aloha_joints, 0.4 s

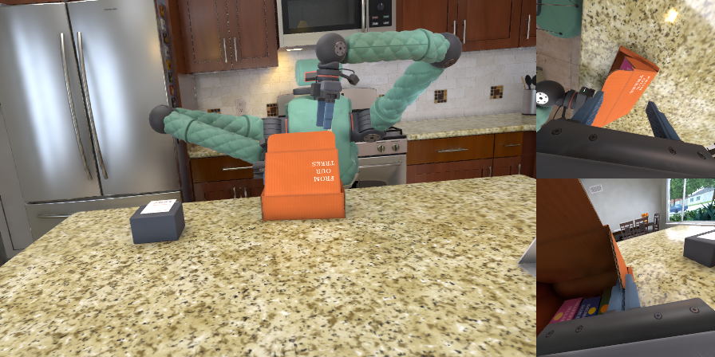R joints 112 47 -118 127 8 -73 106, 813 -166 1012, 99 1 -14, 1 -100 0, 2. L joints 128 25 -111 86 -53 81 -21, 807 12 1175, 4 -14 -99, 97 24 1, 74. Torso joints 517. Base. Camera 1951 -4 1307, -96 -13 -24, -12 99 -8
[2.235, 0.429, -1.932, 1.506, -0.932, 1.420, -0.368, 0.67, 1.952, 0.824, -2.059, 2.213, 0.131, -1.278, 1.855, 0.02, 0.517, 0.000, 0.000, 0.000]

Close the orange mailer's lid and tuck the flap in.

[2.158, 0.246, -1.923, 1.309, -0.869, 1.622, -0.599, 0.77, 1.954, 0.822, -2.057, 2.215, 0.138, -1.281, 1.856, 0.00, 0.517, 0.000, 0.000, 0.001]
